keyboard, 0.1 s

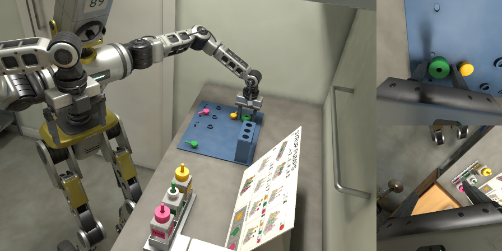R -237 516 650, 0 100 0, 75 0 67, 110. L 310 898 1261, 1 100 0, -92 0 39, 54. Base. Camera 920, 3 60 80, 100 -5 0

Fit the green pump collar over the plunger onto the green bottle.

L> r1 x16
